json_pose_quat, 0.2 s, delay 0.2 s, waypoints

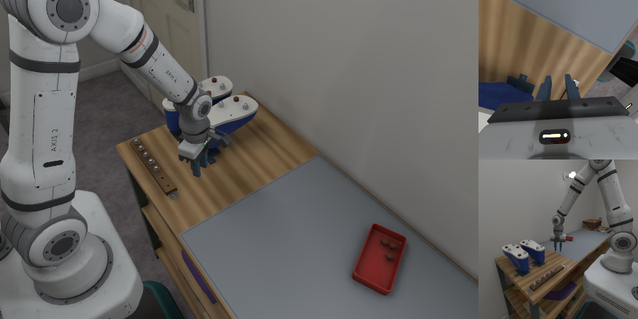R 432 89 101, 0 -1 -100, -86 -50 0, 27. Base. Camera 148 -484 810, 40 55 -73, 82 -57 2
{"arm": {"position": [0.432, 0.089, 0.101], "rotation": [0.003, 0.867, -0.498, 0.003], "gripper": 0.027}, "base": [0.000, 0.000, 0.000]}

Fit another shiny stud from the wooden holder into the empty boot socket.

{"arm": {"position": [0.381, 0.177, 0.099], "rotation": [0.002, 0.868, -0.496, 0.004]}}
